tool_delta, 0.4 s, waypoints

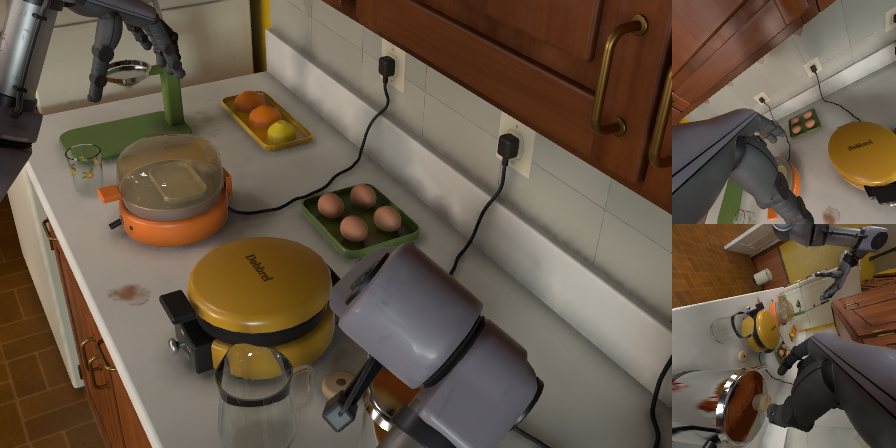R 59 503 571, 42 83 36, -56 -8 82, 25, tips 15 20 124, 23 75 125, 5 44 74, -11 40 66, -27 37 60. L -254 421 985, 0 100 0, -72 0 -69, 96, tips 15 12 123, 26 -105 124, 5 -106 125, -16 -106 122, -40 -102 103. Base. Camera 1711, 0 54 84, 100 0 0

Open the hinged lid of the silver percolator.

R495497559500500501499t500500500i500498501m500500500r500500499l500500500 B500500500
